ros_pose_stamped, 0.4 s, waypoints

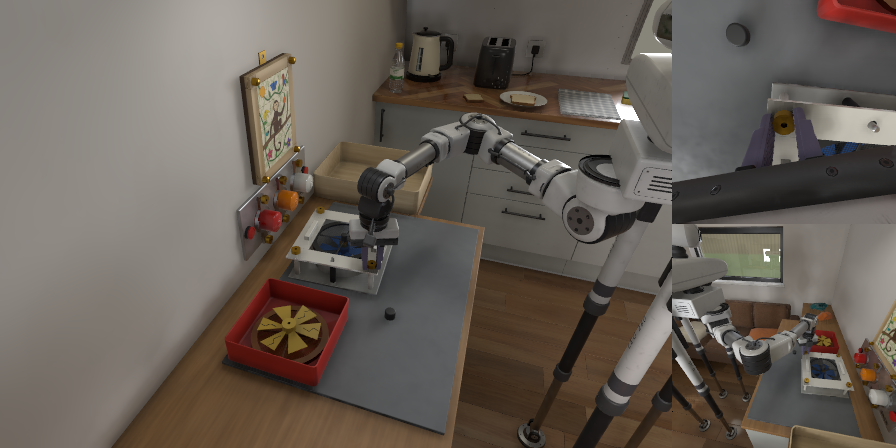R 697 96 98, 0 -1 -100, 92 38 0, 22. Base. Camera 487 916 798, 29 -77 -57, -94 -34 0
pose: {position: {x: 0.6965, y: 0.0956, z: 0.0977}, orientation: {x: 0.555, y: 0.832, z: -0.003, w: 0.003}}
gripper: {position: 0.0222}
base: {forward: 0.0000, left: 0.0000, turn_left: 0.000}

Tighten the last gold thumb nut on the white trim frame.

pose: {position: {x: 0.6965, y: 0.0955, z: 0.0977}, orientation: {x: 0.564, y: 0.825, z: -0.003, w: 0.003}}
gripper: {position: 0.0402}
base: {forward: -0.0001, left: -0.0001, turn_left: 0.000}
